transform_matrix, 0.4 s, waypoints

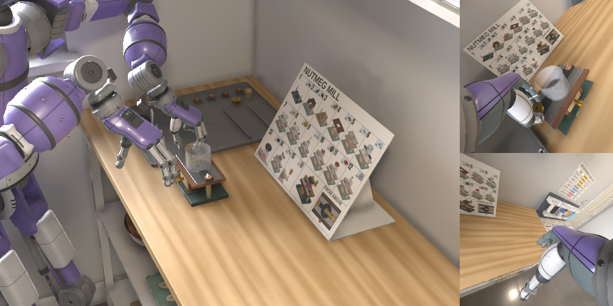R 457 -154 316, 0 0 -100, 100 0 0, 96, tips 15 -12 123, 21 106 124, 4 106 125, -13 107 122. L 346 285 90, 0 1 -100, -95 -30 0, 20, tips 15 -29 124, 23 -65 125, 6 -64 125, -10 -41 58. Base. Camera 1050 -1220 1120, -31 79 -54, 93 36 0
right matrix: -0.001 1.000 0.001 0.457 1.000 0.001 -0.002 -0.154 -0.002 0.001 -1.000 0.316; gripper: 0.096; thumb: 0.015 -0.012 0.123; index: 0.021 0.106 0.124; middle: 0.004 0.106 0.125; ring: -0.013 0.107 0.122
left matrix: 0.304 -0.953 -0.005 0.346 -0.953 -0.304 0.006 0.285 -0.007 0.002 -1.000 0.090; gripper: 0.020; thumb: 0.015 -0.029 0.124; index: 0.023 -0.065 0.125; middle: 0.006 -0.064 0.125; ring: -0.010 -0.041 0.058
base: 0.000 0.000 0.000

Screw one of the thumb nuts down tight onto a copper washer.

right matrix: -0.001 1.000 0.002 0.457 1.000 0.001 -0.002 -0.154 -0.002 0.002 -1.000 0.315
left matrix: 0.501 -0.865 0.004 0.347 -0.865 -0.501 -0.004 0.285 0.005 -0.001 -1.000 0.091; gripper: 0.025; thumb: 0.014 -0.027 0.124; index: 0.024 -0.068 0.125; middle: 0.006 -0.067 0.125; ring: -0.010 -0.041 0.059
